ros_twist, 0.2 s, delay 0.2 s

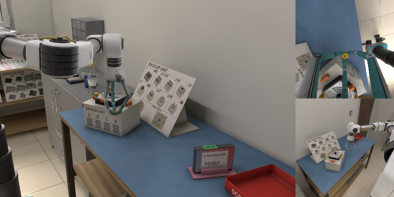R 471 -319 975, 0 0 -100, -72 69 0, 15, tips 0 -14 198, 13 7 198, -12 7 199. Base. Camera -35 -1371 1463, 50 79 -35, 85 -53 1

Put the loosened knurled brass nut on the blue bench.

twist: {linear: {x: -0.046, y: -0.112, z: -0.172}, angular: {x: 0.02, y: 0.02, z: -1.73}}
gripper: {position: 0.001}
thumb: {thumb_x: 0.000, thumb_y: 0.000, thumb_z: 0.000}
index: {index_x: 0.000, index_y: 0.000, index_z: 0.000}
middle: {middle_x: 0.000, middle_y: 0.000, middle_z: 0.000}
cmd_vel: {linear: {x: 0.000, y: 0.000}, angular: {z: 0.00}}
